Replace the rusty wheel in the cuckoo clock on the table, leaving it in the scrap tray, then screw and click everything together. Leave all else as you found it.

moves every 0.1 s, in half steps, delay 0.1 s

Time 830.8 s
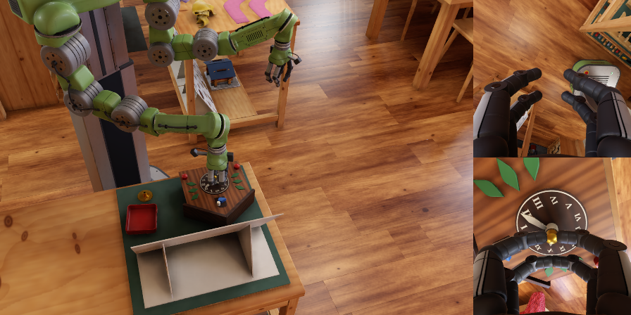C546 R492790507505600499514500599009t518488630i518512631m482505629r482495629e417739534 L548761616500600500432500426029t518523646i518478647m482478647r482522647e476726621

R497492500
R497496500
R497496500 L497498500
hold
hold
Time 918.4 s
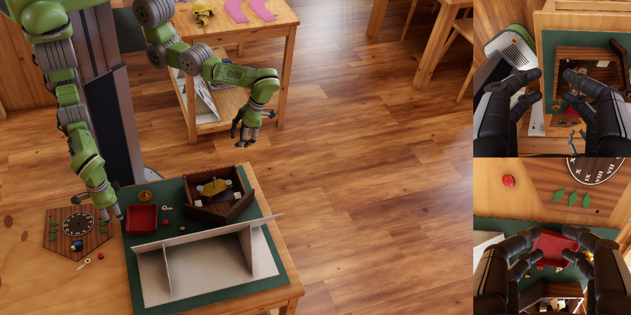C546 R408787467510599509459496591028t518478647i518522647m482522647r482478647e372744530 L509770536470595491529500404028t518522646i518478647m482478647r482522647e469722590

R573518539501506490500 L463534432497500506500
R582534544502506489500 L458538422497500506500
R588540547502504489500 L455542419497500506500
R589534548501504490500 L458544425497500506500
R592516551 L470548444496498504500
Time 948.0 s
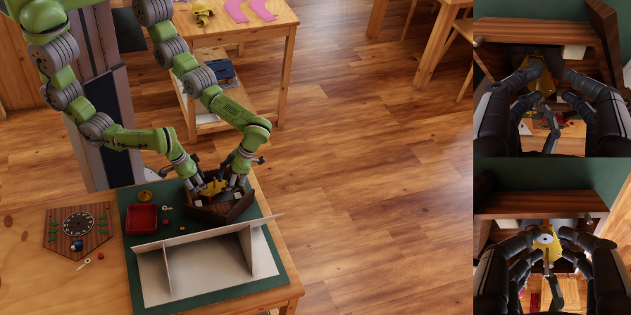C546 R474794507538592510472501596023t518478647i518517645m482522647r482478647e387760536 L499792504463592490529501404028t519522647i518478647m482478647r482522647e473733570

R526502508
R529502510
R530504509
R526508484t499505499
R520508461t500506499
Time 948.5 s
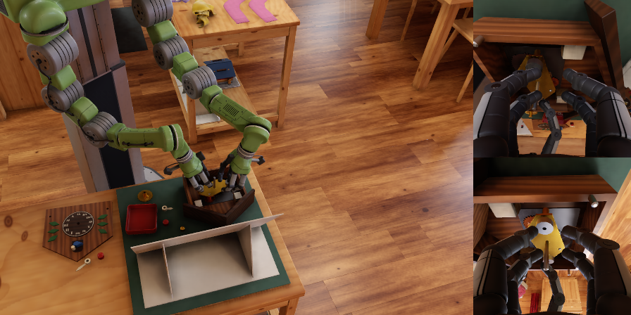C546 R480794508538592510471501596031t518475647i518522647m482522647r482478647e392759534 L499792504463592490529501404028t519522647i518478647m482478647r482522647e473733570

R503502462t500503499 Li500499502
R488500481500500500500t501500500
R481502488t500499500i500494498
R481502491i500491498
R481502491t500499500i500489497
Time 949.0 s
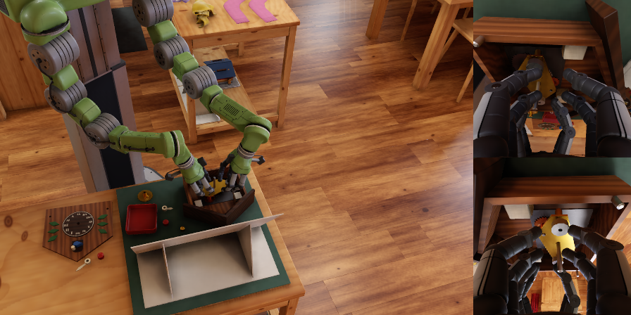C546 R479794502538592511471500596036t518479647i518530648m482522647r482478647e392759532 L499792504463592490529501404027t519522647i518479646m482478647r482522647e473733570

R484500493i500488497
R502498510i500489497
R519496526i500491498
R519496523
R512498511 Li500498503
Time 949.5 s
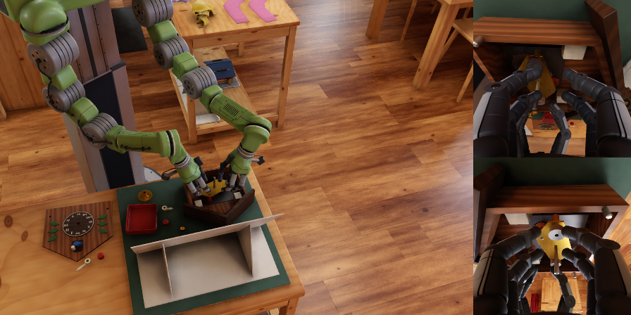C546 R478794504538592511471500596025t518478647i518518645m482522647r482478647e391759533 L499792504463592490529501404028t519522647i518478646m482478647r482522647e473733570

Ri500499500
Ri500501501
Ri500502501 L500524506
R501494501i500503501 L500512503500500500500
R500486506i500503501 L499502501
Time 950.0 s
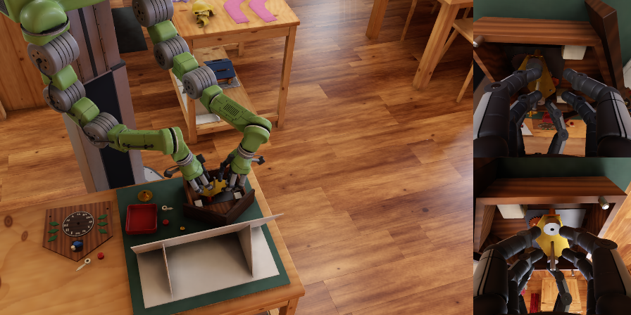C546 R479793505537592511471500596024t519478647i518518646m482522647r482478647e391759533 L499792504463593490529501404028t519522647i518478647m482478647r482522647e473733569

R495484523i500503501 L499496501i500498502
R488490536i500503501 L496496507
R487502532 L490498529
R492512517 L483500547497502500500i500500499
R495520506i500501500 L486510539
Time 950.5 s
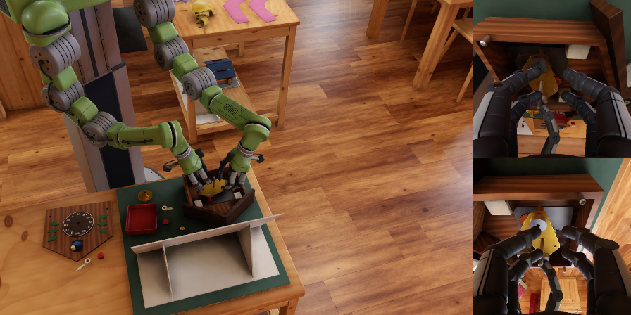C546 R477792510538592511471501596028t518478646i518521647m482522647r482478647e388760536 L498791508463592490529501404029t519522647i518477649m482478647r482522647e470736574

R496524502 L492518517499500501500i500501498
R496526502 L489516512
L481510518
L491504516
Rt501498502 L506502514t500496499
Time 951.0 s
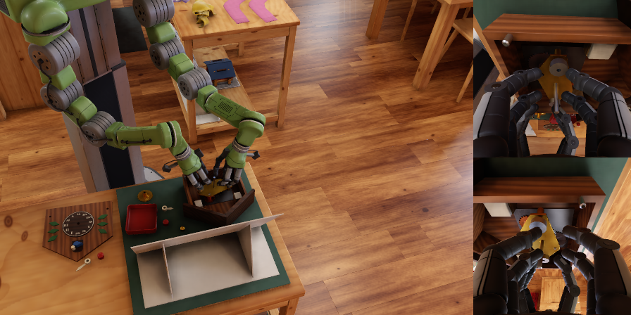C546 R477793510538592509471503596027t517479645i518522647m482522647r482478647e388760537 L494794512463592489528500404033t518527648i518478647m482478647r482522647e467741578

L519500509t500494498
Rt502498503 L523502511t500492498
L523502511t500490497
Rt503497503 L521502506t500489497
L519500482t500489497
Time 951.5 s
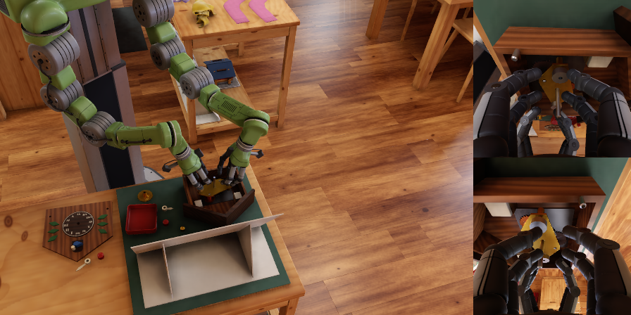C546 R477792510538592509471503596027t518480646i518522647m482522647r482478647e388760537 L499794514463592489528500404028t518522646i518478647m482478647r482522647e471739578

Rt502496502 L514500459
Rt502497502 L502498460t500500501
L488500478t500504502
L480500492t500505502
Rt502496502 L477500495
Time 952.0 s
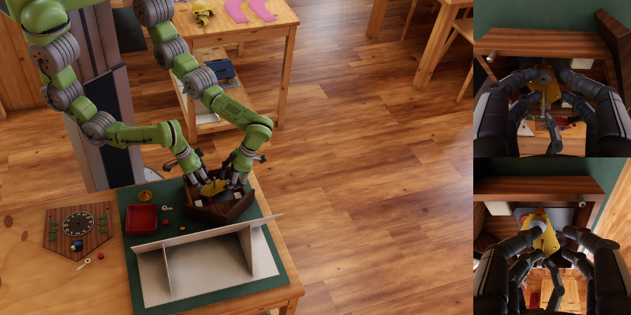C546 R477792510538592508471503596027t519479647i518522647m482522647r482478647e388760537 L500794508463592489529501404031t518520646i518473647m482478647r482522647e472736573

R494526503 L477500492i500506499
L477500495i500508499
Rt501497502 L481500518i500510499
L486498541i500509498
Rt501495502 L497500538i500504499
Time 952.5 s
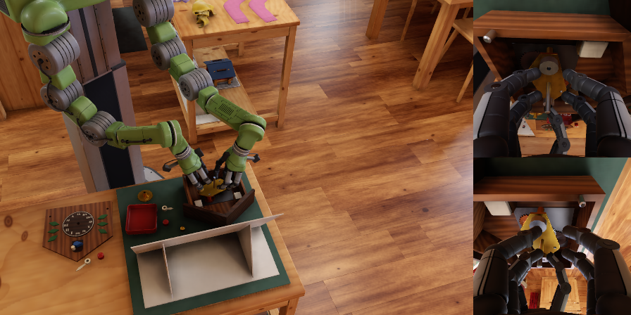C546 R477792510538592509471503596026t518480646i518522647m482522647r482478647e388760537 L494794511463592489529500404026t518522647i518480647m482478647r482522647e468740577

L512500519i500499500
Rt502494502 L522502509i500497501
L524502509t501493498
L522502509t501491497i500498500
L520502505t501490497
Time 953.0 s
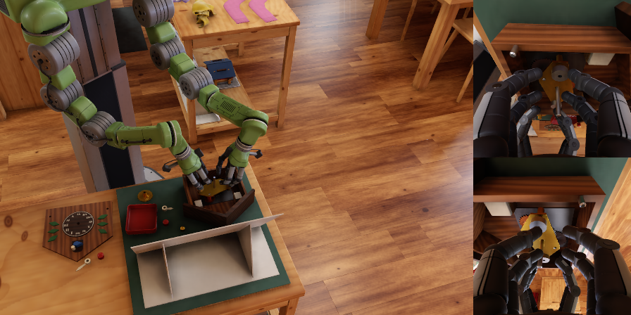C546 R477792510538592509471503596027t518480646i518522647m482522647r482478647e388760537 L498794514463592489528500404031t518526647i518479647m482478647r482522647e470740578

Rt502493503 L516500480t501491498
Re494494500 L514500456t500495499e514488480
Rt502494502 L502498460t500501501
L489500479t499504501
L480500492
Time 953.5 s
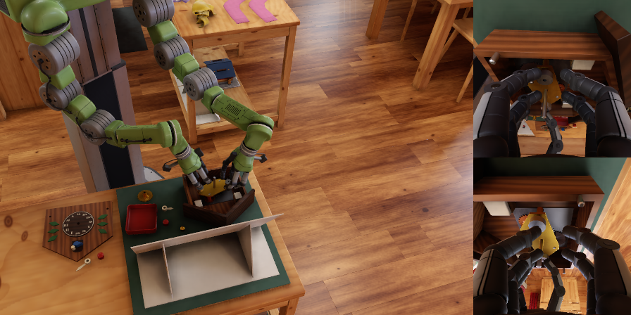C546 R477792510538592509471503596028t519479646i518522647m482522647r482478647e387759537 L500794508463592489528501404028t519519646i518475647m482478647r482522647e473737573

L477500492i500503500
L477500492i500506500
L479500494i500508499
Rt501495503 L492498509i500510498
L505496521i500510498
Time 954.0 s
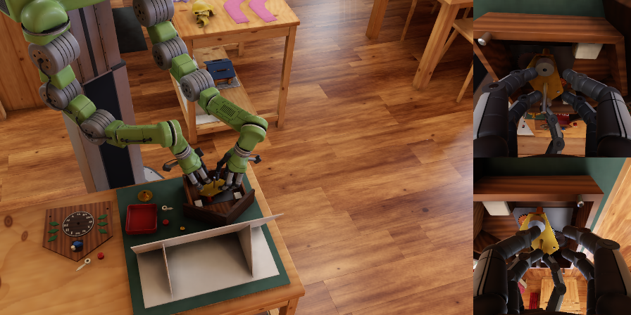C546 R477792510538592509471503596028t519478646i518522647m482522647r482478647e388759537 L496794508463592489529500404030t518521646i518475647m482478647r482522647e470739574

L508496521i500508498
L503498508
Li500498500
Li500496501
hold
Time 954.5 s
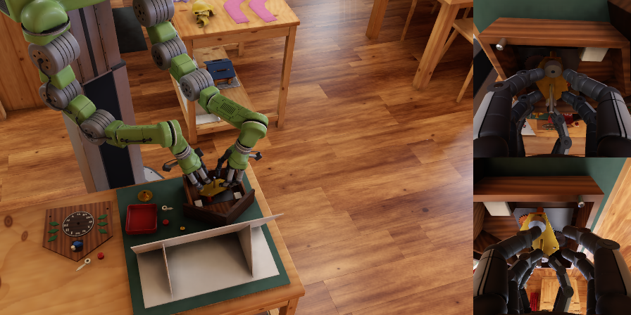C546 R477792510538592509471503596028t518478647i518522647m482522647r482478647e387759537 L497793510463592489529500404024t518521646i518482646m482478647r482522647e470740575

hold
Rt502493503
L501502499i500499500
hold
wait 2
R499496501504500501500t501493502 L499500501500514500500t500503500i500497500m500498500r500502500
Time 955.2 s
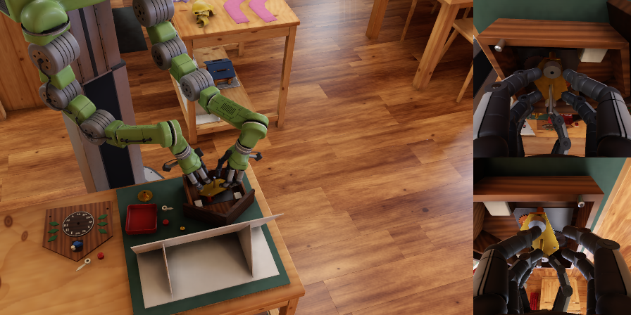C546 R477792510538592509471503596028t518478647i518522647m482522647r482478647e387759537 L497794510463592489529500404027t518521646i518478647m482478647r482522647e470740575

R500466500500500500500 L499500501501526499500
R503442497t501496501 L499496501500532497500
R500434497t499504499 L499494504499532499500
R487432493t499506498 L497494506499532501500
R475432482 L497496506501530501500
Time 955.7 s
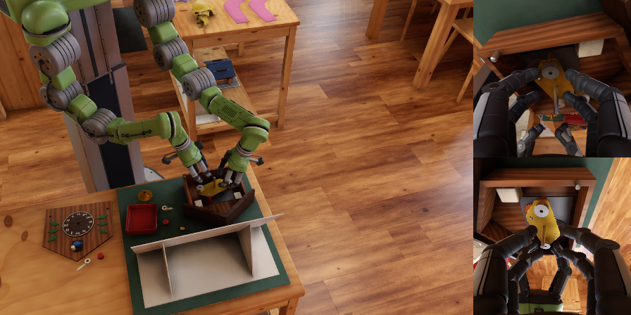C546 R477779509538592508471503596031t519476648i518522647m482522647r482478647e390755535 L497793511461592499502500400033t518524646i518475647m482476647r482524647e472734571

R452448460499500504500 L499496504500520500500
R432470441499500507500
R419486432500500508500 L497500503
R416494429500500508500
R416498429499500507500
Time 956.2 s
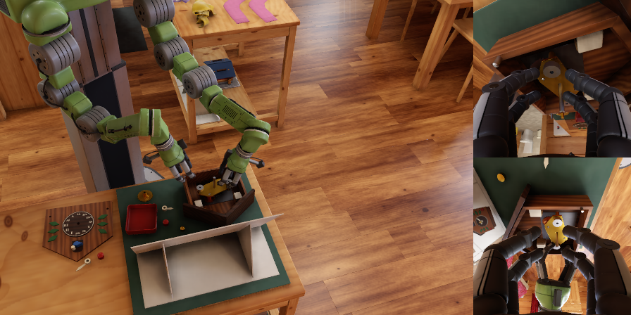C546 R462771496535593508471503596029t519478647i518522647m482522647r482478647e387750532 L497793511461592503493500400033t518524646i518475647m482476647r482524647e472732570

R416500429497500509500
R416498429497500509500
R414498428497500509500
R414498428499500507500
R416500429499500507500
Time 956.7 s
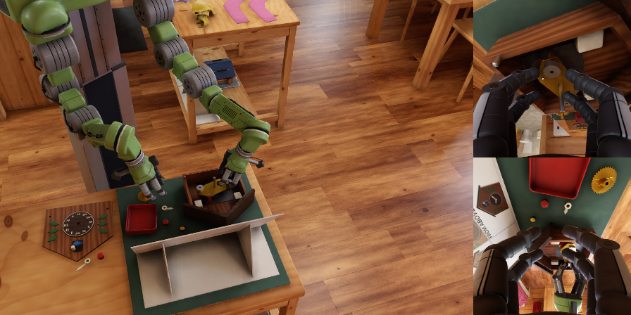C546 R439771475529595507471502596029t519478647i518522647m482522647r482478647e379744527 L497793511461592502494500400033t518524646i518475647m482476647r482524647e472732570

R417504430497500509500
R423512436497500509500
R442530451
R462542470499500504500
R481530488
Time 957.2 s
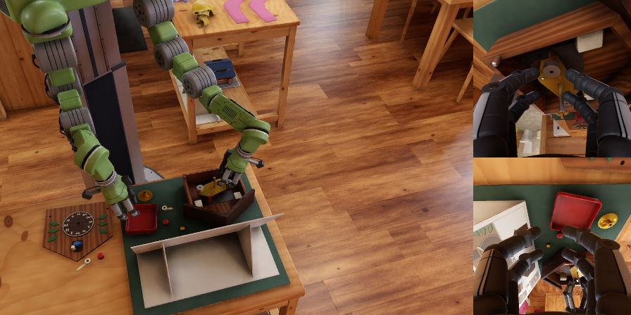C546 R422776460525597506471501596029t519478647i518522647m482522647r482478647e376743522 L497793511461592503494500400033t518524646i518475647m482476647r482524647e472732570

R494510497
hold
hold
hold
hold
R497498503
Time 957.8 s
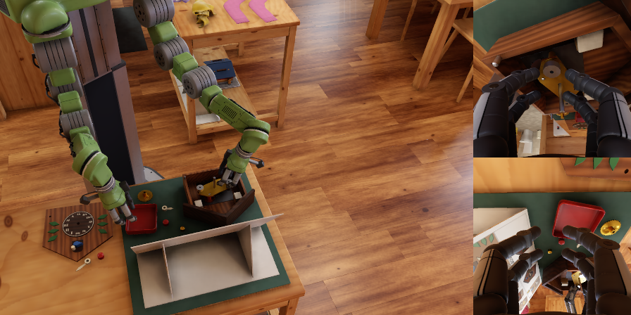C546 R422778459524597506471501596029t519478647i518522647m482522647r482478647e376743522 L497793511461592503494500400033t518524646i518475647m482476647r482524647e472732570

R496498504 L499498504
hold
hold
R500496503
hold
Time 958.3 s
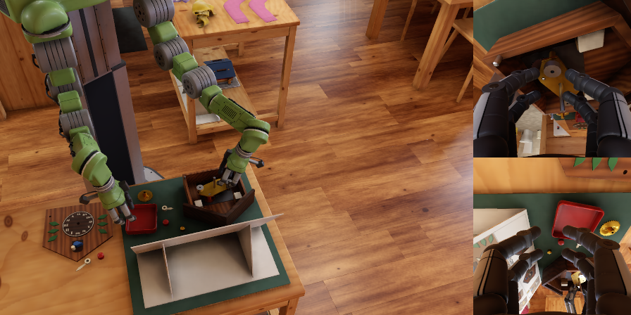C546 R421778460524597506471501596029t519478647i518522647m482522647r482478647e376743522 L497793511461592503494500400033t518524646i518475647m482476647r482524647e472732570

L499502501
L499508501
L499510501500502500500
L499510504
L499508504
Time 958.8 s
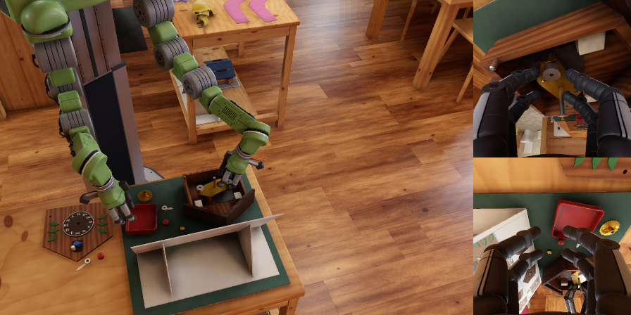C546 R421778460524597506471501596029t519478647i518522647m482522647r482478647e376743522 L497795511461592503493500400033t518524646i518475647m482476647r482524647e472733570

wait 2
L499498501
hold
Lt500496500i500505500m500506500r500494500
hold
Lt500496500i500505500m500506500r500494500
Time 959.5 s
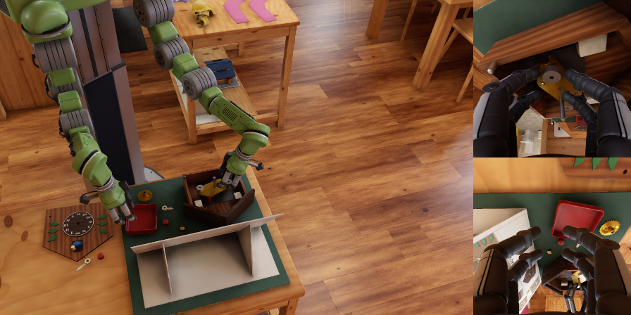C546 R421778460524597506471501596029t519478647i518522647m482522647r482478647e376743522 L497796511461592503493500400027t518522646i518478647m482479647r482521647e472733570

Lt500496500i500505500m500506500r500494500
Lt500496501i500505500m500506500r500494500
Lt500496501i500501500m500506500r500494500
Lt500501500m500506500r500494500
Li500500499m500506499r500494499
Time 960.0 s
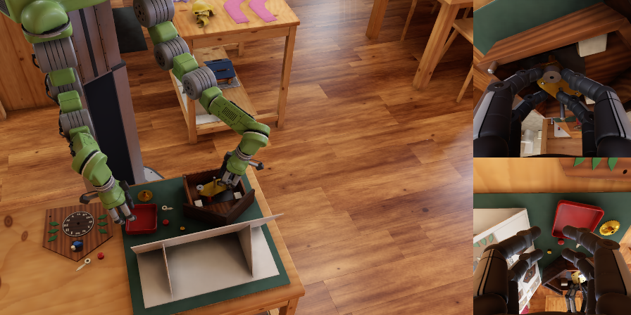C546 R421778460524597506471501596029t519478647i518522647m482522647r482478647e376743522 L497796511461592503493500400023t518518648i518480647m482488647r482512647e472733570

Lm500506499r500494499
Lm500506500r500494500
hold
Lt500494498i500509497m500507497r500493497
Lt500487495i500519493m500516491r500484491
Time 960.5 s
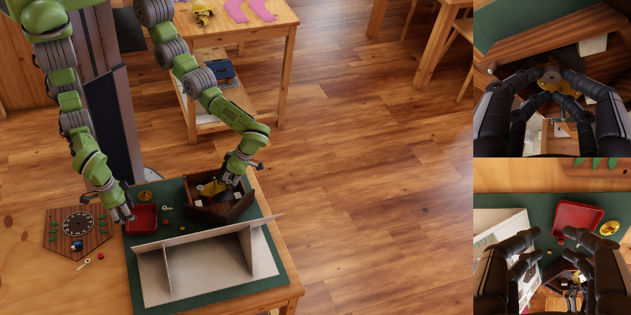C546 R421778460524597506471501596029t519478647i518522647m482522647r482478647e376743522 L497796511461592503493500400024t518520647i518480647m482493647r482507647e472733570

Lt500484493i500523490m500520487r500480487
L500498503500494500500t500485494i500522491m500520488r500480488
L499496501500484500500t500485494i500523490m500520488r500480488
L499496501500474500500t500490497i500516494m500514493r500486493
L500496500500466500500t500493498i500512496m500509496r500491496
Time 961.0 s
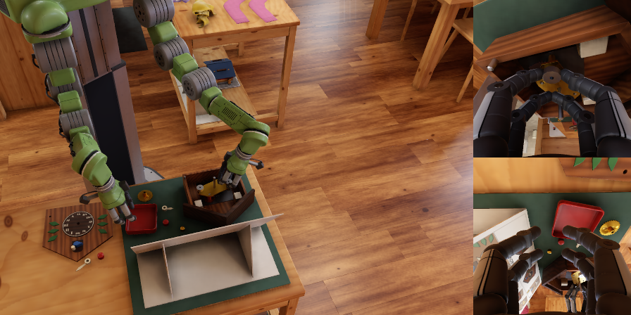C546 R421778460524597506471501596029t519478647i518522647m482522647r482478647e376743522 L497796511461592500500500400018t518516646i518482646m482495645r482505645e472734570

L500496500500464500500
L500496500500462500500
L500498500500462500500
L500498500499462501500
L500498500499468501500
